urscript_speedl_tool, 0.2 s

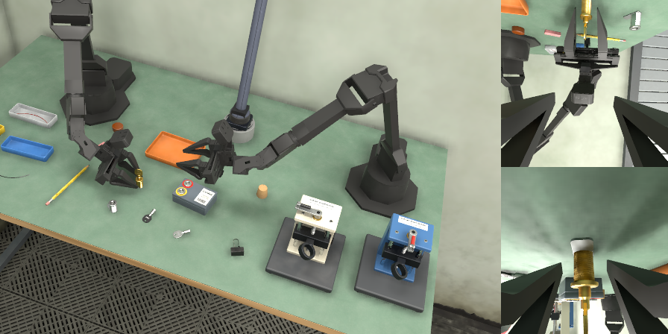R -214 1082 997, 74 66 -11, 13 1 99, 38. L -83 949 964, -95 23 23, -23 -1 -97, 50. Camera 1106, 7 71 70, 100 -9 0

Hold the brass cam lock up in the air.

speedl(in_tool([0.004, 0.003, 0.030, 0.01, 0.01, 0.01]), a=5) # right
rq_move(107) # right
speedl(in_tool([0.000, 0.000, 0.000, 0.00, 0.00, 0.00]), a=5) # left
rq_move(62) # left
